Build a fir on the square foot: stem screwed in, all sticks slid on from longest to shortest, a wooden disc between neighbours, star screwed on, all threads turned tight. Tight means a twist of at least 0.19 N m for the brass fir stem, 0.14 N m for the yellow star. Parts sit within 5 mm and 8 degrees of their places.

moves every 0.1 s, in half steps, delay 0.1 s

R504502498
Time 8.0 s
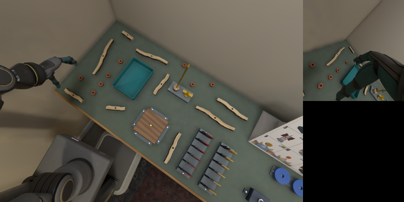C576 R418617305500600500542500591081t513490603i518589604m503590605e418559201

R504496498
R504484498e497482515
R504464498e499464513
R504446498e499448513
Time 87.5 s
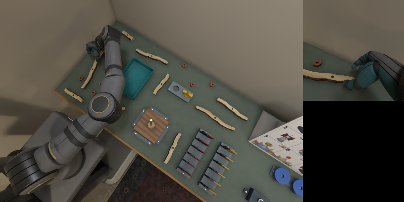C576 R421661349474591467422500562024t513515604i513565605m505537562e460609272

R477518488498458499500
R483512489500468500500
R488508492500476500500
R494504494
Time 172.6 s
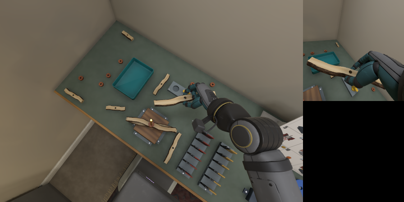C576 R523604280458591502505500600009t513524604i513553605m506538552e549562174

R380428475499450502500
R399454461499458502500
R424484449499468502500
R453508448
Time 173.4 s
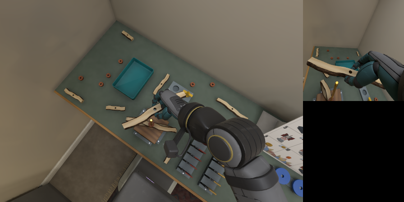C576 R500596269459591489474500597009t513524604i513553605m506538552e549561174

Rm500500501
hold
hold
hold
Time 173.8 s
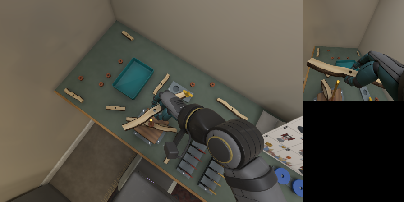C576 R500596268459590489474500596010t513523604i513554606m506538553e549562173

hold
hold
R503504499
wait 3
R498504489
R492504478e504500483
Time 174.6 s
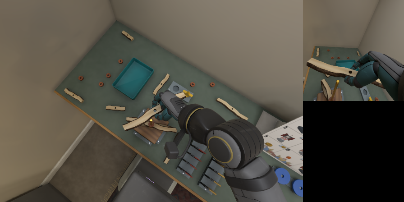C576 R501596268459590489474500596010t513523604i513554606m506538553e549562173

R489504469e502498475
R486506467e503498473
R490510472e500498478
R493514481e500500486
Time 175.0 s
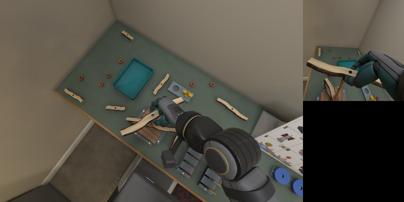C576 R499597264459590489474500597010t513523604i513554606m506538553e550562170

R497516491e500500493
R500516496e501502498
R501516498e502502501
R501514498
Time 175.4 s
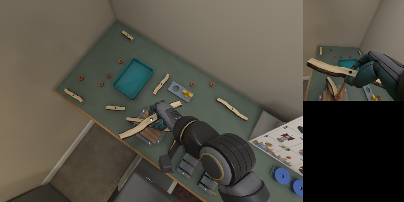C576 R498599262459590489474500597010t513523604i513554606m506538553e550562168

hold
hold
R502504501
hold
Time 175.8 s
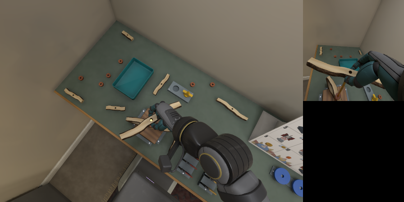C576 R498600262459590489474500596010t513523604i513554606m506538553e550562168

hold
hold
R500508500
R500514500
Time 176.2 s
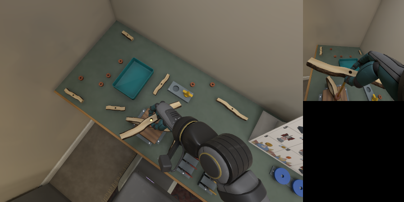C576 R498600262459590489474500596010t513523604i513554606m506538553e550562168

R502520501
R502520501
R503516499
hold
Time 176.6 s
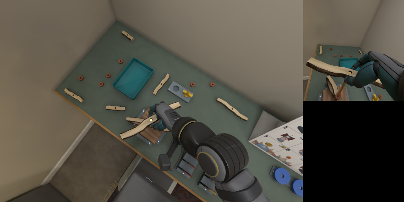C576 R498602262459590489474500596010t513523604i513554606m506538553e550563168

hold
hold
hold
R500522500
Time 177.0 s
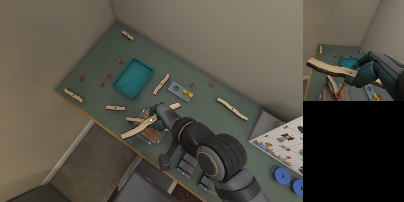C576 R498603262459590489474500596010t513523604i513554606m506538553e551563168

R502546501
R502580501
R502608501
R502632501
